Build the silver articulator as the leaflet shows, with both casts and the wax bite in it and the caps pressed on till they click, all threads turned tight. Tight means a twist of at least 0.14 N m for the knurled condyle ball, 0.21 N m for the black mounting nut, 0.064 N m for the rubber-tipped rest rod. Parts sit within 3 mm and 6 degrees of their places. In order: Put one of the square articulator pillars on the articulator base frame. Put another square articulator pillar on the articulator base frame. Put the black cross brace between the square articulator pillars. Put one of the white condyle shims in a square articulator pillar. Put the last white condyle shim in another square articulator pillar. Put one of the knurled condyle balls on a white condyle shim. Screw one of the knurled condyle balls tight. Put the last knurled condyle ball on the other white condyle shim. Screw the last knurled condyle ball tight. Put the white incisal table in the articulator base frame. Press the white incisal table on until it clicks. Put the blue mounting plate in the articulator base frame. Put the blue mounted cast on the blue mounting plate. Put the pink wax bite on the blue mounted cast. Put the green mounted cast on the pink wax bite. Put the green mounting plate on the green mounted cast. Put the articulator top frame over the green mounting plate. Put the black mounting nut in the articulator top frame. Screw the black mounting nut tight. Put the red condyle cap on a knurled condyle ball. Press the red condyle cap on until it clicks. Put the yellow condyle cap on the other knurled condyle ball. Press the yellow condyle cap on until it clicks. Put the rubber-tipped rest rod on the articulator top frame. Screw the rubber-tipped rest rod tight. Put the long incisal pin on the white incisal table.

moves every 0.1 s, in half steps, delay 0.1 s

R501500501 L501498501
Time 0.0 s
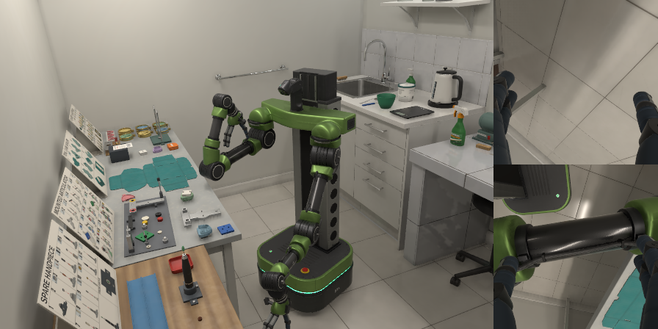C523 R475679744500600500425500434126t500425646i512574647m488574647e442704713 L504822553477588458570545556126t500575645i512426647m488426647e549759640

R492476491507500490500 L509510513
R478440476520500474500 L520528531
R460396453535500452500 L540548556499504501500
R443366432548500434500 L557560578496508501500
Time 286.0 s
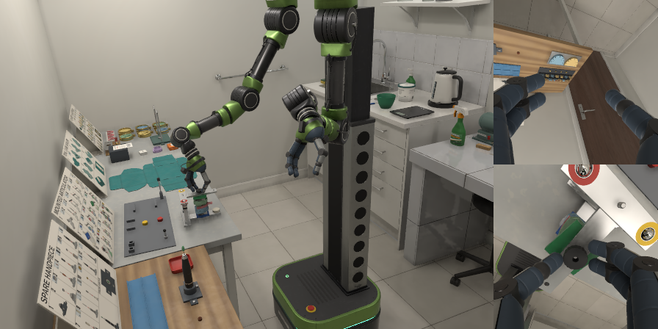C523 R434691635497600500406497534028t500477645i512522647m488522647e488606684 L530619506476579443564469430067t500542645i512458647m488459647e573628610

R504496504501356499500
R504496504504354499500
R503496506503354500500
R503496506503354500500
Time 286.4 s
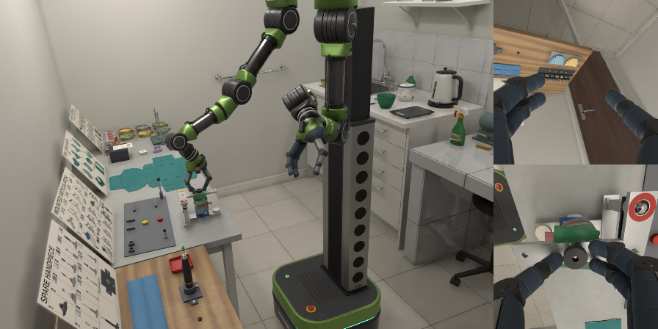C523 R434691635498600498412497452028t500477645i512522647m488522647e483597674 L530619506476579443564469430067t500542645i512458647m488459647e573628610

R503496506503354500500
R501496504503356503500
R500498506503356503500
R501498504503356503500
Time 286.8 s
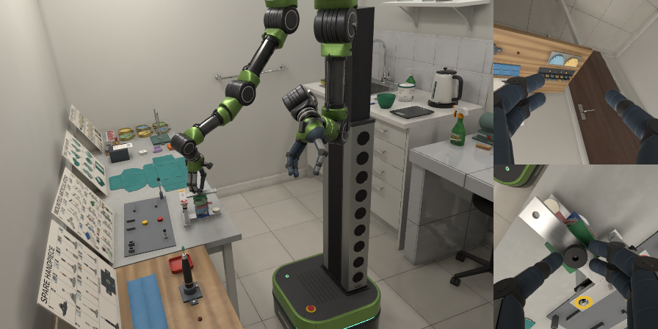C523 R434691635500600497478497402028t500477645i512522647m488522647e492604674 L530619506476579443564469430067t500542645i512458647m488459647e573628610

R501498504503354503500
R500498503500354503500
R500498503500354503500
R500498503500354503500
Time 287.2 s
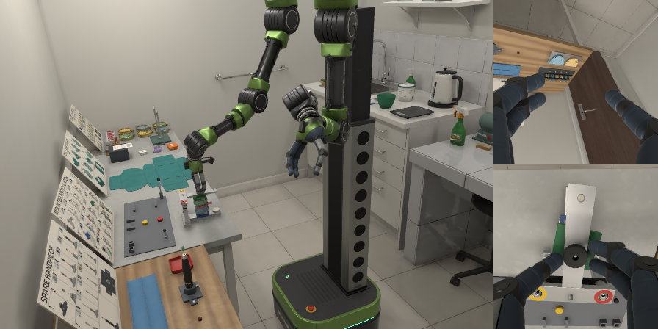C523 R434691635503600498559497419028t500477645i512522647m488522647e504615682 L530619506476579443564469430067t500542645i512458647m488459647e573628610

R500498503498356504500
R500498503498356504500
R499498501498360504500
R499500501497366503500
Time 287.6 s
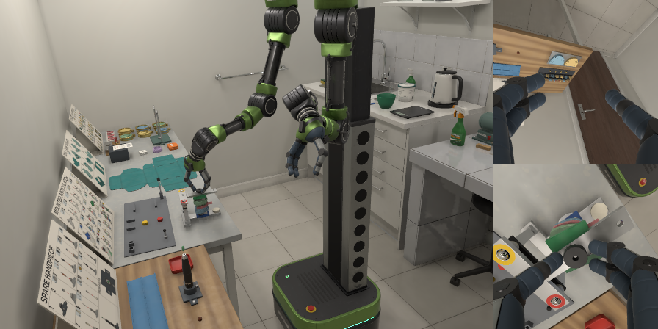C523 R434691635504600501599496490028t500477645i512522647m488522647e513621693 L530619506476579443564469430067t500542645i512458647m488459647e573628610

R497500500496394504500
R497498500496436504500
hold
hold
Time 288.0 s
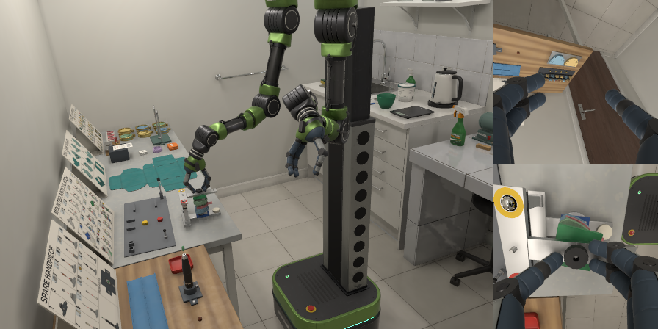C523 R434691635502600501589498545028t500477645i512522647m488522647e515623697 L530619506476579443564469430067t500542645i512458647m488459647e573628610

hold
hold
R501500501t500504500i500496500m500496500
R500500503499508499500t500505500i500495500m500495500
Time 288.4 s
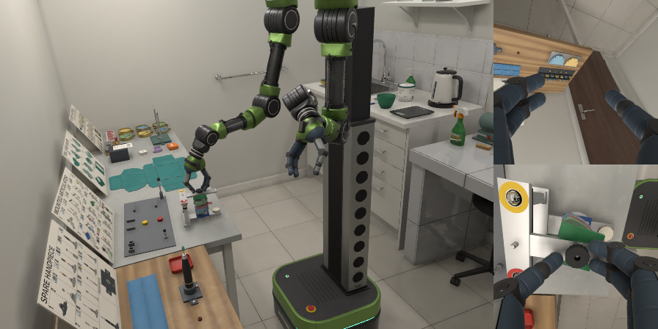C523 R434691635501600501589498546027t500478645i512522646m488522647e515623697 L530619506476579443564469430067t500542645i512458647m488459647e573628610

R501500504499542499500t500505500m500495500
R501500504500580500500t500505500i500495500m500495500
R503500503500612500500t500499500i500498500m500500499
R503500503501632501500t500505498i500498499m500496498
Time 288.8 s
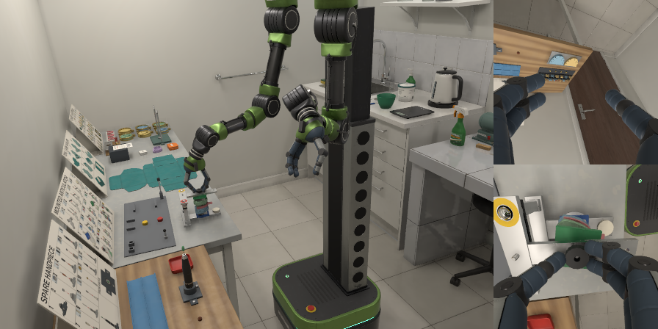C523 R434691635503600500599497511021t500480646i512518647m488519647e514622694 L530619506476579443564469430067t500542645i512458647m488459647e573628610

R500500503501642501500t500510496i500495498m500493497
R500498503501646501500t500515494i500492497m500490497
R500496503501646501500
R503496503503648500500m500490497
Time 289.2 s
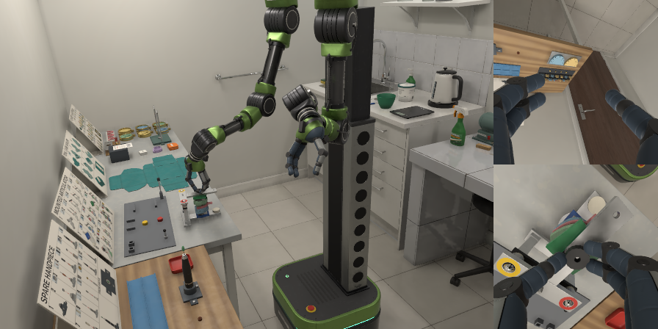C523 R434692635502600497575497434019t500482645i512517646m488518646e506617685 L530619506476579443564469430067t500542645i512458647m488459647e573628610

R503496503501648499500i500491497
R503496503501648499500t500512496
R503496503501646499500
R503496503502646496500
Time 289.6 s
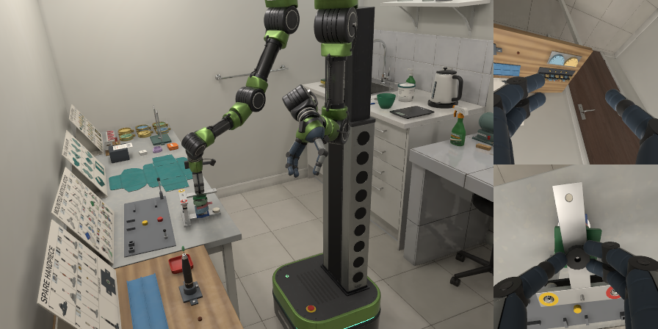C523 R434692635499600497499497400018t500482645i512517646m488518646e494606675 L530619506476579443564469430067t500542645i512458647m488459647e573628610

R503496503500646497500
R504496502500648497500
R504496502500648497500
R504496502497648497500
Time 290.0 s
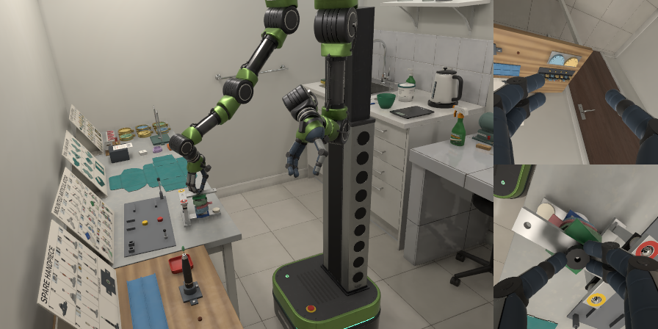C523 R434692635497600499424497435018t500482645i512517646m488518646e483596672 L530619506476579443564469430067t500542645i512458647m488459647e573628610

R504496502497648497500
R503498503497648497500
R501498501496648498500
R503498500496648498500
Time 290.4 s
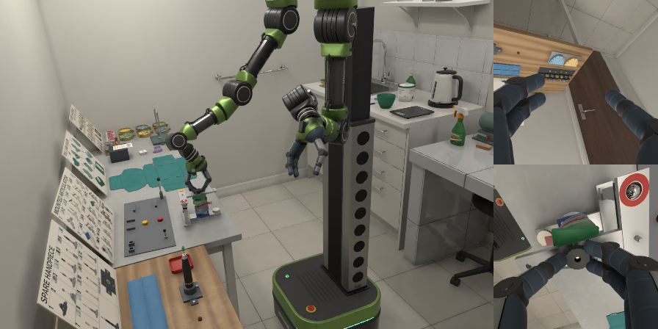C523 R434692635497600502401497515018t500482645i512517646m488518646e486604682 L530619506476579443564469430067t500542645i512458647m488459647e573628610

R503498500494648500500
R503498500494648500500
R501498499494650500500
R501498499496650501500
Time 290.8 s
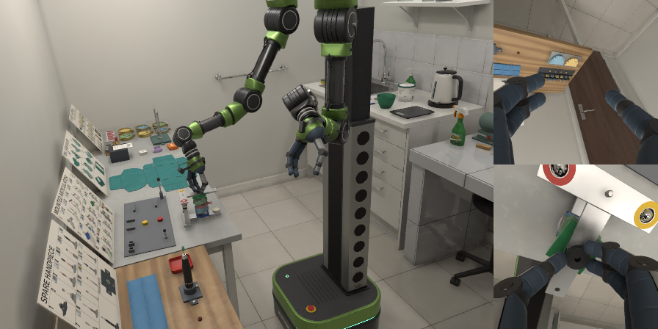C523 R434692635499600503447497585018t500482645i512517646m488518646e497615692 L530619506476579443564469430067t500542645i512458647m488459647e573628610

R500498500496648501500
R500496500497648503500
R500496500497640503500
R500496500496630504500
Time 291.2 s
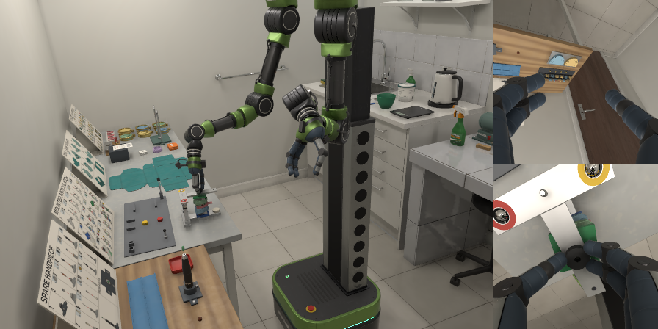C523 R434692635502600504530496595018t500482645i512517646m488518646e509622697 L530619506476579443564469430067t500542645i512458647m488459647e573628610

R499496499496596504500
R499496499496556504500
hold
hold
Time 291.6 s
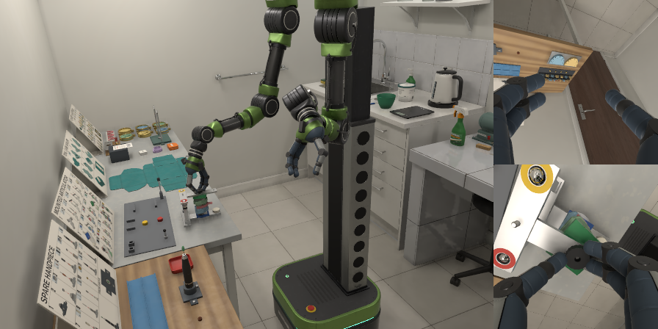C523 R434692635502600501566498575018t500482645i512517646m488518646e513623698 L530619506476579443564469430067t500542645i512458647m488459647e573628610

hold
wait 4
R503496503
hold
hold
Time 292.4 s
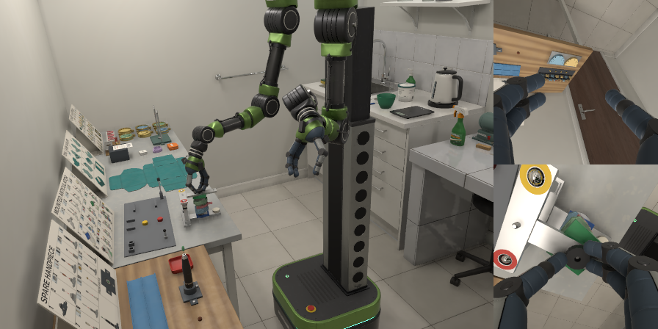C523 R434691635501600501567498574018t500482645i512517646m488518646e514623698 L530619506476579443564469430067t500542645i512458647m488459647e573628610

hold
R501496501500498500500t500508497i500494498m500493498
R501496501500490500500t500502500i500499500m500498500
R501496501500456500500t500499500i500501500m500501500
R504496502500418500500t500498500i500502500m500503500
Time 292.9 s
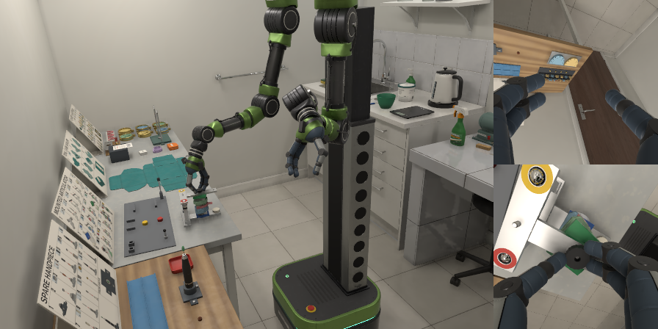C523 R434691635501600501561498579021t500481646i512518647m488519647e513623698 L530619506476579443564469430067t500542645i512458647m488459647e573628610

R504496502500384500500t500497500i500503500m500503500
R503496500499366501500
R500498500497358500500
R500496500497356500500t500500499
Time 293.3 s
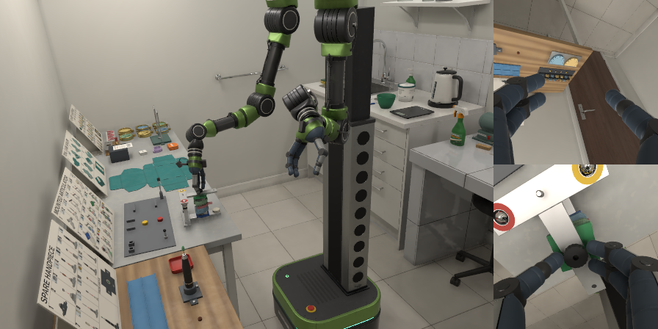C523 R434691635499600503493497600026t500478646i512521647m488521647e506620696 L530619506476579443564469430067t500542645i512458647m488459647e573628610

R501496501499356499500i500501500
R504496502499356499500
R504496502499354499500
R504496502500354497500
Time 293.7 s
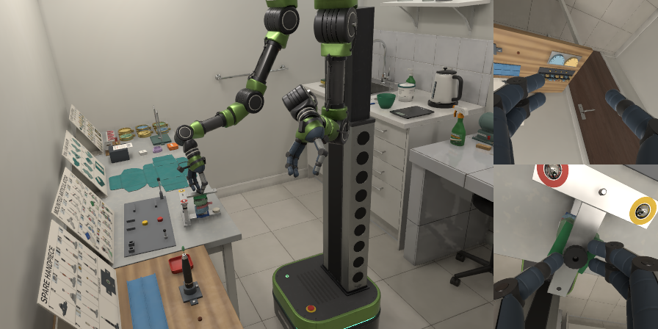C523 R434691635497600501421497561027t500478645i512522647m488521647e493612689 L530619506476579443564469430067t500542645i512458647m488459647e573628610

R504496502500356497500
R504496504501356499500
R504496504501356499500t500500501
R504496504503356500500
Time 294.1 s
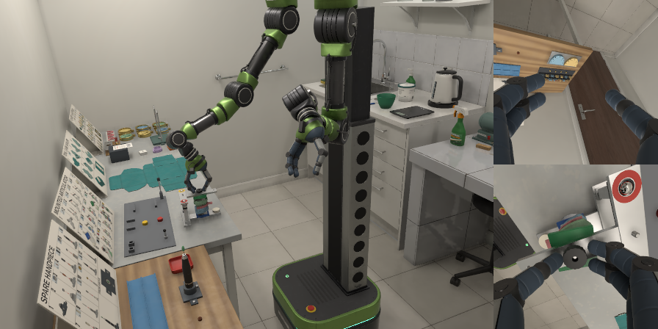C523 R434691635497600498402497481027t500477645i512522647m488521647e484601678 L530619506476579443564469430067t500542645i512458647m488459647e573628610

R503496506503356500500
R503496506503354500500t500501500
R503498506503354500500
R501498504501354501500
